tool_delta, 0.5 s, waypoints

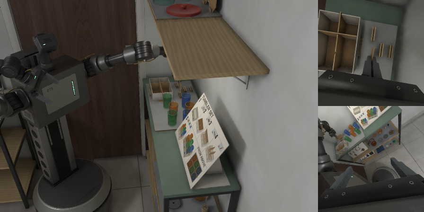R -500 761 1213, 65 73 22, -6 34 -94, 110. L 134 1025 1771, -3 92 38, 100 0 6, 2. Base. Camera 1964, 0 57 82, 100 0 0

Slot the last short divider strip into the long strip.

R500500500 L504465494478497563498 B500500500
